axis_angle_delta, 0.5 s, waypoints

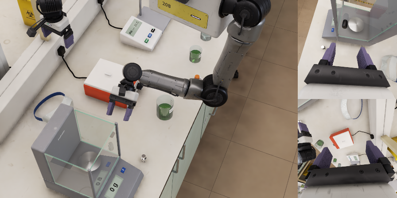R 375 -358 1327, 0 0 -100, 0 -100 0, 94. L 417 -68 1105, 77 15 -62, 19 -98 0, 60. Base. Camera 1196 601 2527, -51 -34 -79, -56 83 0

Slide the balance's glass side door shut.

right position: 0.0 0.0 0.0
left position: -1.6 -1.6 0.8; rotation: 0.52 -0.59 -0.62 0.3
base: 0.0 0.0 0.0
